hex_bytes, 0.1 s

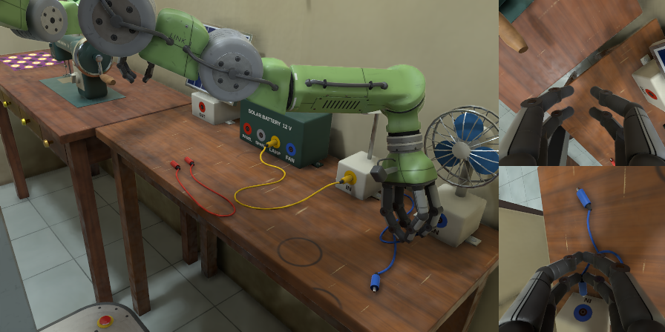R 306 467 631, 15 92 -35, -59 37 72, 0, tips 19 -4 147, 18 7 148, -18 8 147, -18 -9 147. L -327 386 1283, 3 100 6, 100 -3 4, 24, tips 18 20 147, 18 -20 147, -18 -20 147, -18 20 146. Base. Camera 522, 1 47 88, 100 -2 0

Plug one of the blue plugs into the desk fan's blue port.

7D78048047FB78D81FFFF800800800800800800800800800800800800800800800800800800CF1800800800800800800800800800800800800800800800
